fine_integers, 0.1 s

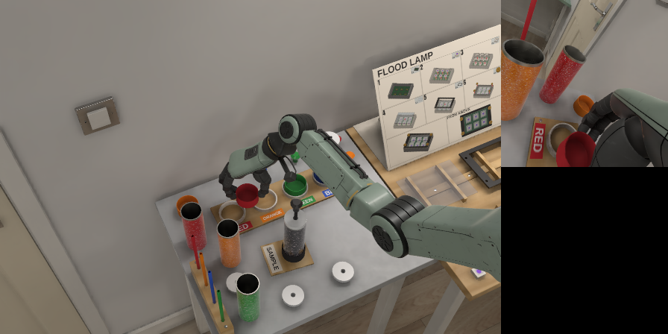R 662 348 91, -1 0 -100, 29 96 0, 53, tips 20 19 149, 31 92 150, 8 91 150, -14 51 67. Camera -217 495 1339, 60 -11 -79, -21 -98 -2
66242,34801,9055,-4577,-31000,60,5267,1974,1934,14880,3051,9166,14968,842,9057,14972,-1412,5128,6710

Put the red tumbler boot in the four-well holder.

65929,38282,7249,-4625,-31077,-61,3794,2054,3254,14736,2975,8521,14883,835,8322,14797,-1366,5089,6730
